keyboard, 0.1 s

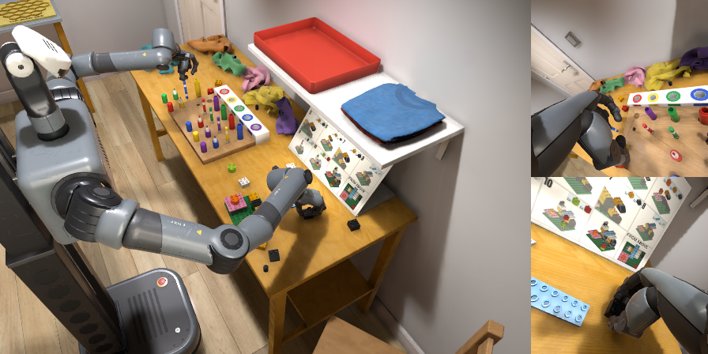R 152 1023 816, 0 100 0, 98 0 19, 28, tips 17 25 124, 26 69 125, 6 69 125, -13 40 66. L -300 811 1324, -1 100 0, -32 -1 -95, 13, tips 17 -26 107, 26 -67 109, 6 -44 75, -13 -40 67. Base. Camera 1045, 0 72 69, 100 -1 0

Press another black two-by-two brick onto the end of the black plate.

R> r2 x17 thumb 1 6 -3 index 0 -2 -1 middle 0 -3 -1 L> x1
